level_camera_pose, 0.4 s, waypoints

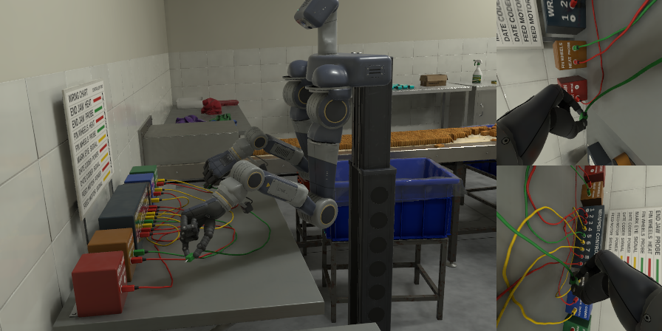R -163 476 1597, -58 71 41, -57 0 -82, 2, tips 16 34 124, 17 58 125, 7 45 62, -10 43 56, -22 42 51. L -159 483 1047, -19 68 -71, 94 -8 -33, 2, tips 15 -34 124, 16 -58 125, 7 -45 63, -10 -43 56, -22 -42 51. Base. Camera 589, -1 25 97, 100 5 0
R459619649442571541443500418002t500500500i500500500m500500500r500500500l500500500 L460621512481568429594492467002t500500500i500500500m500500500r500500500l500500500 B500500500

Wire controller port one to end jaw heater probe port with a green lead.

R447622617433571522468499405000t501515495i502486495 L448623511456565439571483431000t502486495i503514495l501500500
